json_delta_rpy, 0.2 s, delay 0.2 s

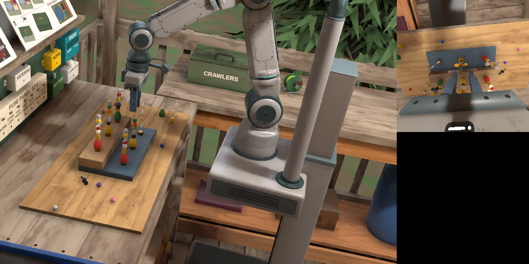R 440 176 193, 0 0 -100, -9 100 0, 27. Base. Camera 0 1448 865, 16 -86 -48, -96 -25 14

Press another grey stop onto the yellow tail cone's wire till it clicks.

{"arm": {"position": {"x": 10.1, "y": 41.8, "z": -10.3}, "rotation": {"roll": 0.0, "pitch": -0.1, "yaw": 1.0}}}
